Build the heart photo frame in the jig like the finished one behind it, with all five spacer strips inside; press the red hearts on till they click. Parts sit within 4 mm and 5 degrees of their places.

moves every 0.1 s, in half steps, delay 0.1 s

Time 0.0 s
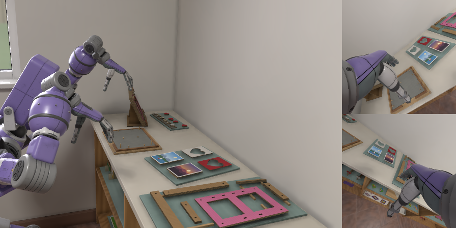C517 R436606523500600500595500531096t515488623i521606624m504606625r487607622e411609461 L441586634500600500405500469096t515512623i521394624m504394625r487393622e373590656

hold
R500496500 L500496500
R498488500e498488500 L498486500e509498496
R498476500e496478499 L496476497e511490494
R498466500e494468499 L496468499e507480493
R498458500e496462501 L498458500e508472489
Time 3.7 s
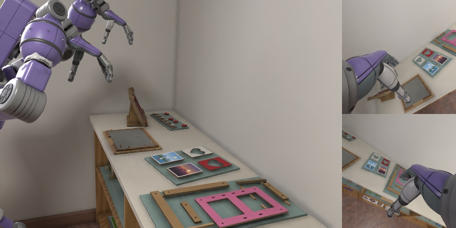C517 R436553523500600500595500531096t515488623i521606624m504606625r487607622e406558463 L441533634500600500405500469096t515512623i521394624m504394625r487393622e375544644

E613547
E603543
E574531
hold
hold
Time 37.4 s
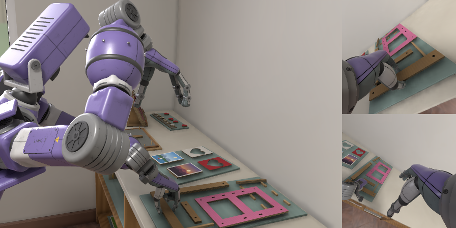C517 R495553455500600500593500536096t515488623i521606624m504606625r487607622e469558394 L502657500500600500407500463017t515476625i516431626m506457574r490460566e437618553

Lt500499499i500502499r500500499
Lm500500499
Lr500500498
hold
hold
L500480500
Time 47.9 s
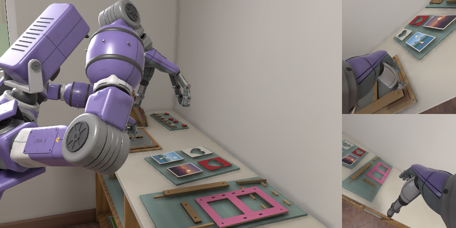C517 R495553455500600500593500536096t515488623i521606624m504606625r487607622e469558394 L454645626498600500407498464020t515477624i515429625m506457574r490460566e359585606

L554500408e541522503
L553500406
L553500406
L553502406499500498500
L554500408
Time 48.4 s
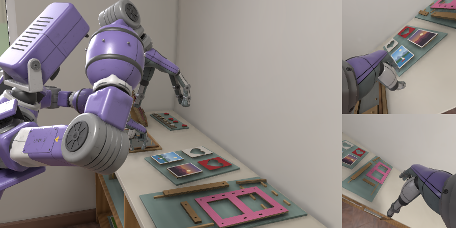C517 R496553455500600500593500535096t515488623i521606624m504606625r487607622e469558394 L469645600498600500407498464020t515477624i515428625m506457574r490460566e371593606

L553500406
L552500405e579530483
L552500405
L555500405502500499500
L553500409
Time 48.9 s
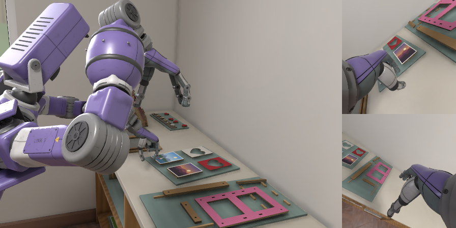C517 R496553455500600500593500536096t515488623i521606624m504606625r487607622e469558394 L483645574499600500407499464020t515477624i515428625m506457574r490460566e391602602

L553500406
L553500409e583516454
L553500406e582510449
L553500406e579510442
L552500408e574510436
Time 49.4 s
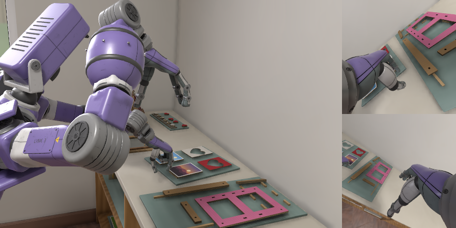C517 R495553455500600500593500536096t515488623i521606624m504606625r487607622e469558394 L497645548499600500407499464020t515477624i515428625m506457574r490460566e415608589

L553500406e570506431
L552502405e567502426
L553500406e563498422
L550500412e554494423
L546500417
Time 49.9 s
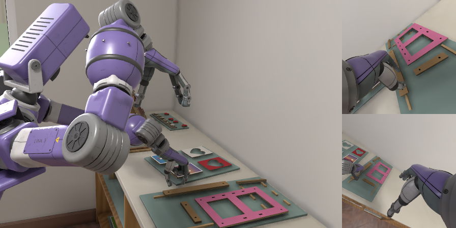C517 R496553455500600500593500536096t515488623i521606624m504606625r487607622e469558394 L511645523499600500407499464020t515477624i515428625m506457574r490460566e434609569

L539498430
L532500441
L528500452
L524500460
L516500475
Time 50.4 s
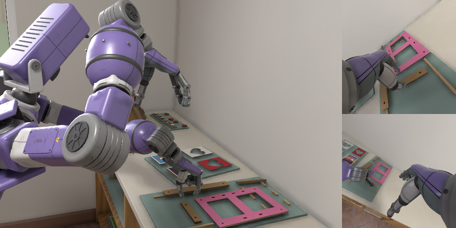C517 R495553455500600500593500536096t515488623i521606624m504606625r487607622e469558394 L521645506499600500407499464020t515477624i515428625m506457574r490460566e444607550

L506500488
hold
L500500500499500498500
hold
hold
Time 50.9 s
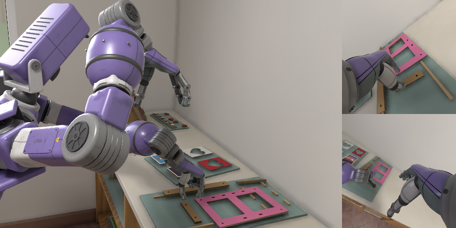C517 R495553455500600500593500536096t515488623i521606624m504606625r487607622e469558394 L522645503500600500407500464020t515477624i515428625m506457574r490460566e445606547

hold
L500522500
L500544500
L500550500e493516498
L500546500
L500538500
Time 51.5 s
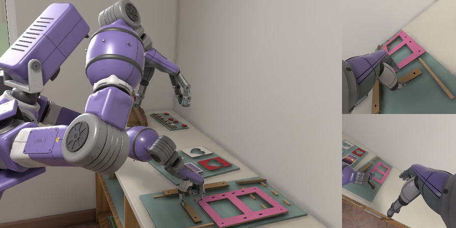C517 R496553455500600500593500536096t515488623i521606624m504606625r487607622e469558394 L522653503500600500407500464020t515477624i515428625m506457574r490460566e444609546

L500528500
L500514500
L500504500
hold
hold
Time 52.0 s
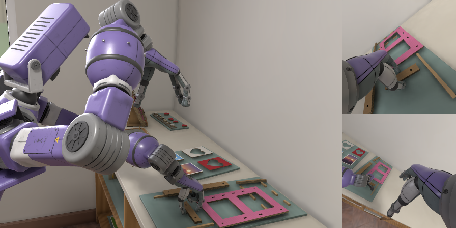C517 R495553455500600500593500536096t515488623i521606624m504606625r487607622e469558394 L522659503500600500407500464020t515477624i515428625m506457574r490460566e443612545

Lt500495500i500504500
hold
Lt500495500i500504500
Lt500495500i500504500
Lt500495500i500504500
Lt500495500i500504500
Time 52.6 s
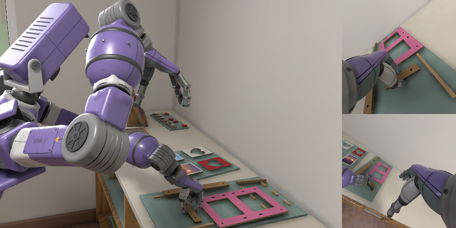C517 R495553455500600500593500536096t515488623i521606624m504606625r487607622e469558394 L522659503500600500407500464012t515472625i515434625m506457574r490460566e443612545

Lt500498499i500501500
Lm500500499r500500499
hold
Lt500499500
Lm500500499r500500499
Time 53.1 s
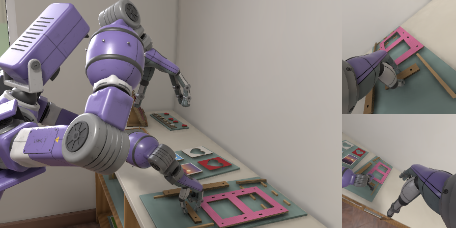C517 R495553455500600500593500536096t515488623i521606624m504606625r487607622e469558394 L522659503500600500407500464011t515471624i515434625m506457573r490460565e443612545

hold
hold
L500480500
L498458504500498500500
L490444523500490500500
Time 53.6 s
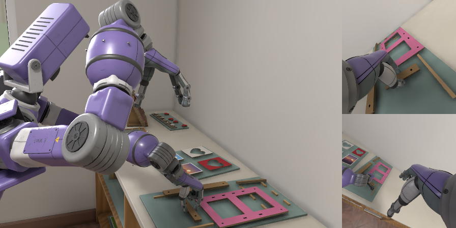C517 R496553455500600500593500536096t515488623i521606624m504606625r487607622e469558394 L522656503500600500407500463011t515471625i515434625m506456573r490460565e443611546

L479444547500482500500
L469460573500478500500e485490558
L462480590500476500500e475498568
L457492596501472502500e467506567
L455498600501470502500e462508564
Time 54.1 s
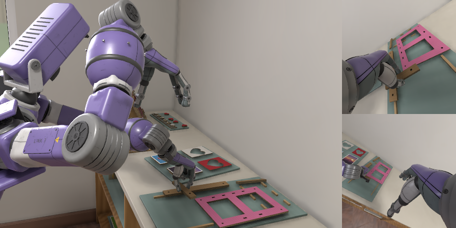C517 R496553455500600500593500536096t515488623i521606624m504606625r487607622e469558394 L515645521501600500415500447011t515471625i515434625m506456573r490460565e440608558

L458500598500470500500e461508560
L456502599498468501500e458506557
L455502600500468503500
L455500600501468502500
L457502596501468502500
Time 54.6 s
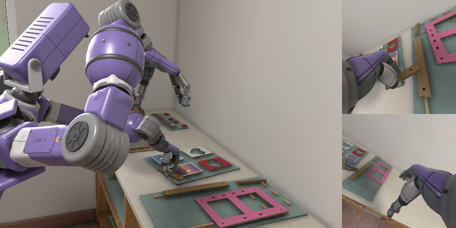C517 R495553455500600500593500536096t515488623i521606624m504606625r487607622e469558394 L503645548500600500434500425011t515471625i515434625m506456573r490460565e429610574

L459500597500466500500e458496544
L456500599500466500500
L455500600501466502500
L456500599501466502500
L456500599500466500500
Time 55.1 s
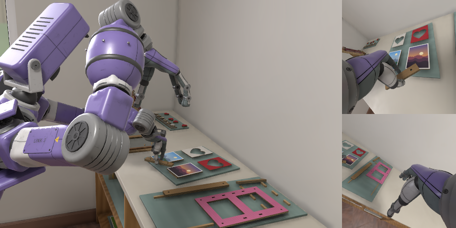C517 R495553455500600500593500536096t515488623i521606624m504606625r487607622e469558394 L491645575500600500461500408011t515471625i515434625m506456573r490460565e417610586

L456500599500466500500e459488532
L456500599500466500500e461484531
L458500598500468500500e463486524
L457500596501468502500e465488520
L457500596501468502500
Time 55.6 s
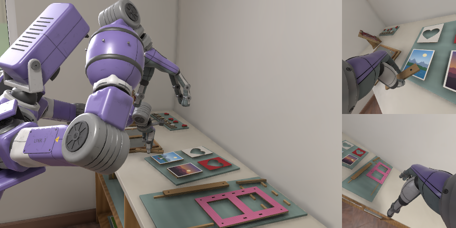C517 R495553455501600500593499536096t515488623i521606624m504606625r487607622e469558394 L480645602501600499492499400011t515471625i515434625m506456573r490460565e405608595

L458500598500470500500
L458500598500470500500
L455500597500470500500
L458500592502474499500
L462502584503478500500e488484510
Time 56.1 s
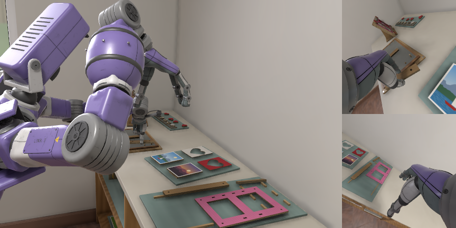C517 R495553455500600500593500536096t515488623i521606624m504606625r487607622e469558394 L468645629501600499521499402011t515471625i515434625m506456573r490460565e398605599

L470516568501482502500
L478530549500484500500
L490536526502488499500
L496532511
L498522501501496502500
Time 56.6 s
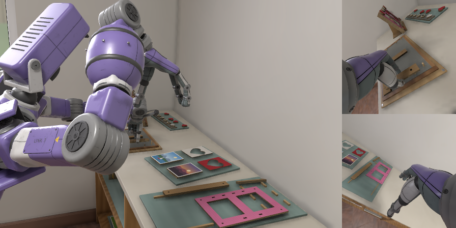C517 R495553455500600500593500536096t515488623i521606624m504606625r487607622e469558394 L462652643501600499535499406011t515471625i515434625m506456573r490460565e397604599

L500510500500498500500
hold
hold
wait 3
L503504500
L504506499501500502500
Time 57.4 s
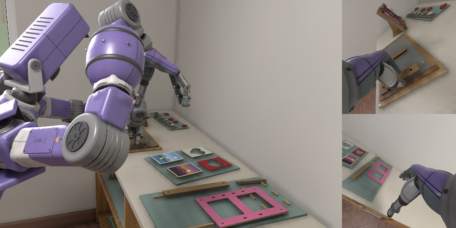C517 R496553455500600500593500536096t515488623i521606624m504606625r487607622e469558394 L462654643501600500536499407011t515471625i515434625m506456573r490460565e398605599

L504508499
L503510500
L500512500
L499512498
hold
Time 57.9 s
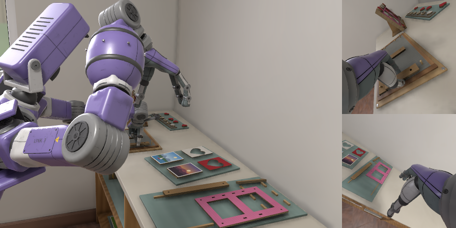C517 R495553455500600500593500536096t515488623i521606624m504606625r487607622e469558394 L463656643500600500536500407011t515471625i515434625m506456573r490460565e399606598

L500504500
hold
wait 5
Lt499500500i500501500
Lt500501500i500499500
Lt500502500i500498500
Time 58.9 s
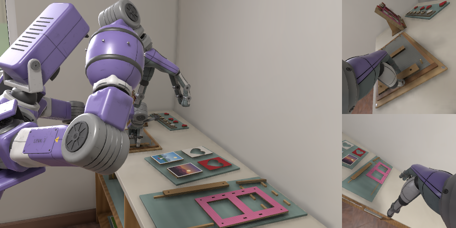C517 R495553455500600500593500536096t515488623i521606624m504606625r487607622e469558394 L463657643500600500536500407011t515471625i515434626m506456573r490460565e399606598

Lt500503500i500497500
Lt500504500i500497500
Lt500508500i500497500m500500501r500500501
Lt500509500
Lt500509501m500500501
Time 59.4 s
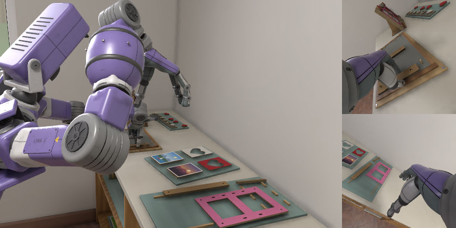C517 R495553455500600500593500536096t515488623i521606624m504606625r487607622e469558394 L462657643500600500536500407015t515473624i515430626m506457573r490460565e399606598

L502502499t500504501m500500501
Lt500499500
Lt500497500
Li499500500
Lr500500501
hold
L500490500t500499500
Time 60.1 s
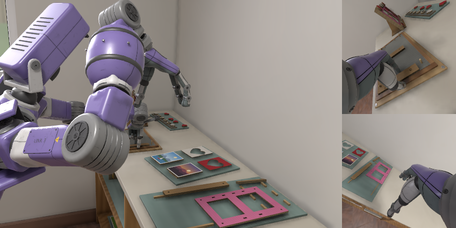C517 R495553455500600500593500536096t515488623i521606624m504606625r487607622e469558394 L463657643500600500536500407021t515479625i515429626m506457574r490460566e399607598

L500472500500502500500
L502460499501510502500
L506462495501520504500
L517468489501528504500
L525476483501532504500
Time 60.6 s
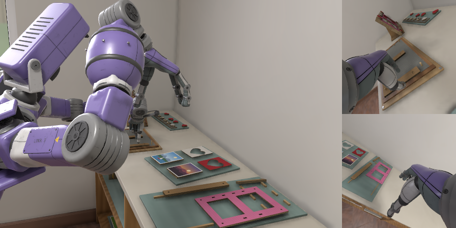C517 R495553455500600500593500536096t515488623i521606624m504606625r487607622e469558394 L464649642498600501526501403020t515478625i515429626m506457574r490460566e397604599

L529482479502534506500
L531488478502534506500e502490503
L532494477502534506500
L531496478502532506500
L531498478504532505500
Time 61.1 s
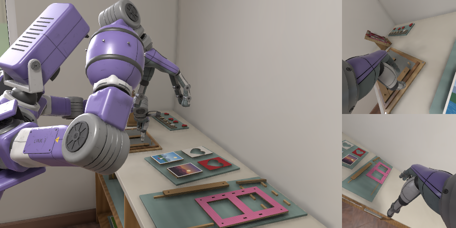C517 R495553455500600500593500536096t515488623i521606624m504606625r487607622e469558394 L472646636493600504494504400020t515478625i515429626m506457574r490460566e398602600

L529498479504534505500
L528500480504534505500
L529500479502534503500
L529502479504534502500
L527502479505534503500
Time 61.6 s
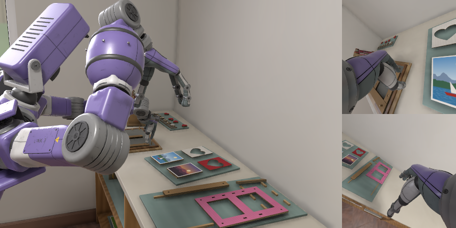C517 R495553455500600500593500536096t515488623i521606624m504606625r487607622e469558394 L480645631491599510463506407020t515478625i515429626m506457574r490460566e399602600

L525500480505532503500
L527500479504532502500
L527500479504534502500
L525500480505534503500e500492503
L526500482507534502500
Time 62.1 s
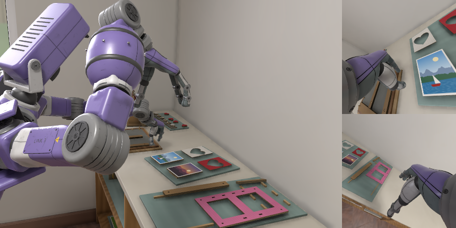C517 R495553455500600500593500536096t515488623i521606624m504606625r487607622e469558394 L487645625493598518435509424020t515478625i515429626m506457574r490460566e398603600

L526500482506534501500
L523502481506532501500
L523500481506532501500
L525500480506534501500
L525500480504534499500
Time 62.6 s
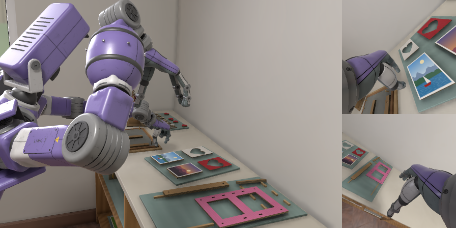C517 R495553455500600500593500536096t515488623i521606624m504606625r487607622e469558394 L494645620498597525415512449020t515478625i515429626m507457574r490460566e398602600

L525500480506534498500
L525502480506534498500
L525500480506534498500
L523500481504534499500
L525500480506534498500
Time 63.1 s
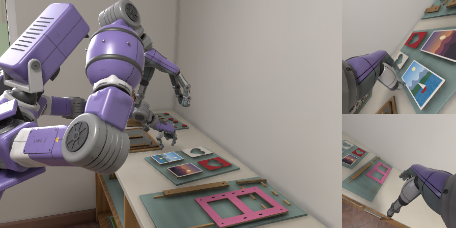C517 R496553455500600500593500536096t515488623i521606624m504606625r487607622e469558394 L501645615508595530403515479020t515478625i515429626m506457574r490460566e398602600

L526500482506532498500
L525500483506532498500e510490500
L525500480505534496500
L525500480505534496500
L527502479505534496500
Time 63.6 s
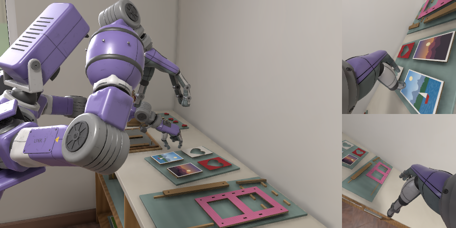C517 R495553455500600500593500536096t515488623i521606624m504606625r487607622e469558394 L508645609520593530402517511020t515478625i515429626m507457574r490460566e401600599

L528500480505534496500
L528500480505534496500
L527500479503534495500
L528500480503534495500
L529500479503534495500
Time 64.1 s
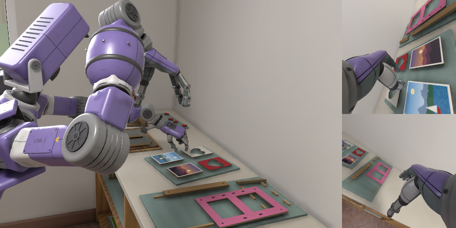C517 R495553455500600500593500536096t515488623i521606624m504606625r487607622e469558394 L516645603533591526411520542020t515478625i515429626m507457574r490460566e406600597

L529500479503532495500
L526502482503528495500
L525502483502524496500
L522500485502522496500
L518500488502518496500
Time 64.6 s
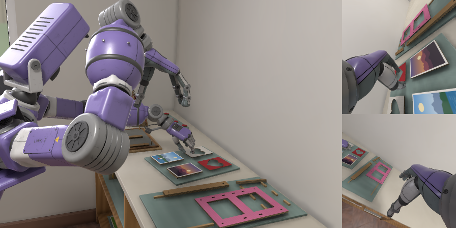C517 R495553455500600500593500536096t515488623i521606624m504606625r487607622e469558394 L524645598542589517426523564020t515478625i515429626m507457574r490460566e415603591

L514500492502512499500
hold
L502498499500502500500
hold
hold
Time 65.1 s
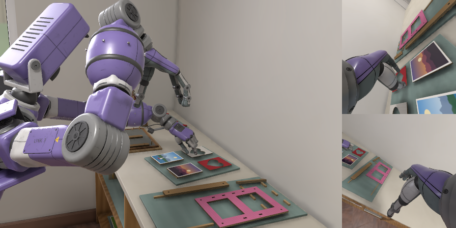C517 R495553455500600500593500536096t515488623i521606624m504606625r487607622e469558394 L526645596545588514432523570020t515478625i515429626m506457574r490460566e420603587

L500502500 B501501498
B503505494
B505510487
B507515480
B510519474
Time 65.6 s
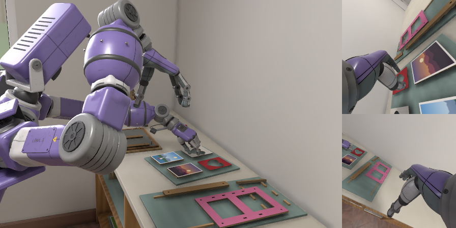C517 R495553455500600500594500533096t515488623i521606624m504606625r487607622e467558395 L530645595545588513434523572020t515478625i515429626m507457574r490460566e423603588

B513524468
B515528463
B517531459
B518533456
B519534453
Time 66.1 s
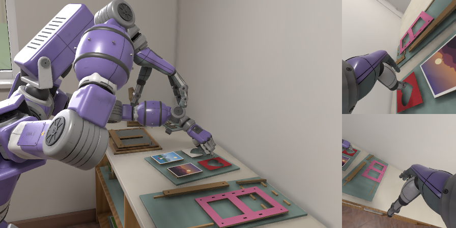C517 R494553455501600500598499520096t515488623i521606624m504606625r487607622e458558399 L547645589547588507444523580020t515478625i515429626m506457574r490460566e439603596

B519534452
B520536451
B519535453
B518533455
B517532457
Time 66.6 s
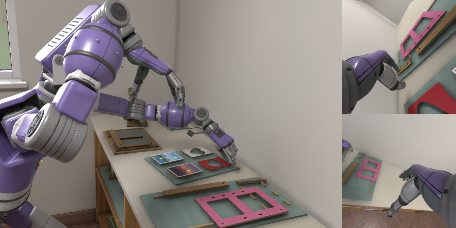C517 R492553455500600500600500502096t515488623i521606624m504606625r487607622e447558406 L569646578547588498460523589020t515478625i515429626m506457574r490460566e463603604

B516529461
B514525466
B512522470
B509518476
B506512483
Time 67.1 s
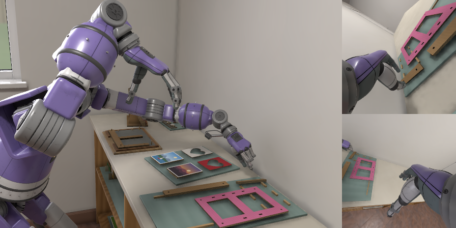C517 R491553455500600500599500488096t515488623i521606624m504606625r487607622e439558413 L583646566546588492472523593020t515478625i515429626m507457574r490460566e484603607

B504507490
hold
hold
hold
hold
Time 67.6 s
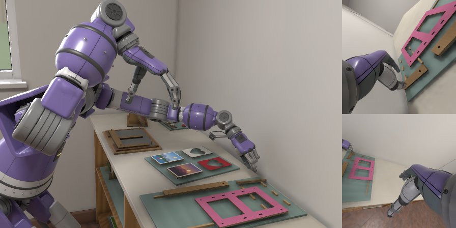C517 R490553455500600500599500486096t515488623i521606624m504606625r487607622e437558415 L586645564546588491474523594020t515478625i515429626m506457574r490460566e488603607

hold
hold
hold
L500502500
L500520496502502501500
L498538488504502502500
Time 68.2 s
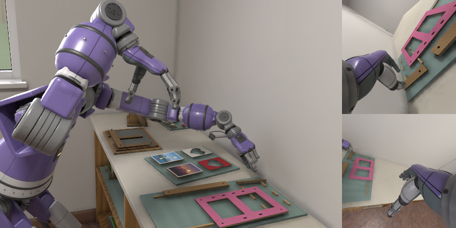C517 R490553455500600500599500486096t515488623i521606624m504606625r487607622e437558415 L585646564546588491474523594020t515478625i515429626m507457574r490460566e488603607

L498546488504502502500
L499544493504502502500
L500536496
L501526498
L500514500
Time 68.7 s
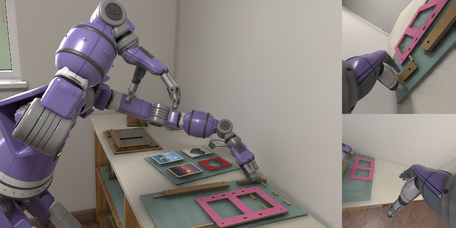C517 R490553455500600500599500486096t515488623i521606624m504606625r487607622e437558415 L585656562545589493476520595020t515478625i515429626m507457574r490460566e489606601

hold
hold
L500506500507500503500
L498506499516500504500
L499504497512500503500
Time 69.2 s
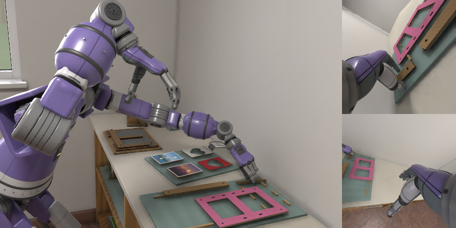C517 R490553455500600500599500486096t515488623i521606624m504606625r487607622e437558415 L585658562544590495475518595019t514476624i515429626m507457574r490460566e489606600

Lt502502500
hold
Lt502503500
Lt502499500i501504500
Lt501496500i500506500
Li500506500
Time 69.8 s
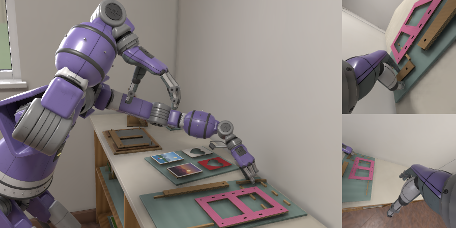C517 R490553455500600500599500486096t515488623i521606624m504606625r487607622e437558415 L585658562543590499475512596019t514477624i515430626m506457574r490460566e490605600

Lt501496501i500506500
Lt501496500i501506500
L500502500t501495500i501506500
Lt501497499i500503499
Lm500500499r500500499
